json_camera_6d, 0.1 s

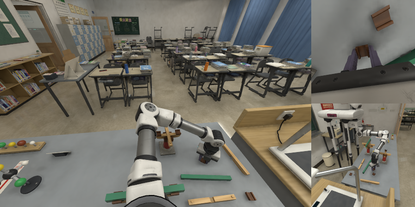R 297 353 646, 0 81 59, 88 29 -39, 29. Base. Camera 682, 0 -81 -59
{"arm": {"position": [0.297, 0.353, 0.646], "rotation": [0.482, -0.517, 0.707, 0.876, 0.286, -0.388], "gripper": 0.029}, "base": [0.000, 0.000, 0.000]}

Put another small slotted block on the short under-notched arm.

{"arm": {"position": [0.296, 0.345, 0.641], "rotation": [0.482, -0.518, 0.706, 0.876, 0.286, -0.388], "gripper": 0.000}, "base": [0.000, 0.000, 0.000]}
